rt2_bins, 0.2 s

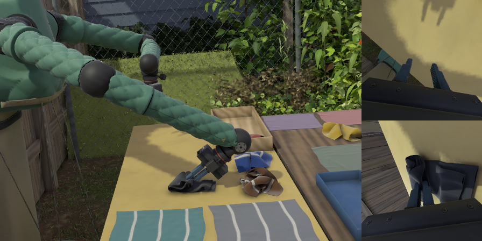R 739 -519 35, -80 1 -60, 60 -1 -80, 7. L 562 60 144, 0 0 -100, 63 -77 0, 45. Base. Camera 821 -2072 679, -6 96 -27, 100 4 -8

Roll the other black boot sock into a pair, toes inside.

0 134 128 132 128 126 128 195 128 128 128 128 128 128 150 128 128 128
